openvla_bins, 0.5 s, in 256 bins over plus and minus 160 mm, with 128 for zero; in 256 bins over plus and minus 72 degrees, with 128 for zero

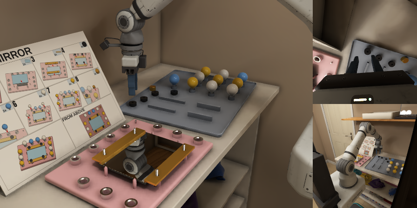R -76 -49 1084, 0 91 41, 9 -41 91, 38. Base. Camera 475, 0 -91 -41

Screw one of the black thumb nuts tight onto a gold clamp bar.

126 142 142 128 129 129 88 128 128 128
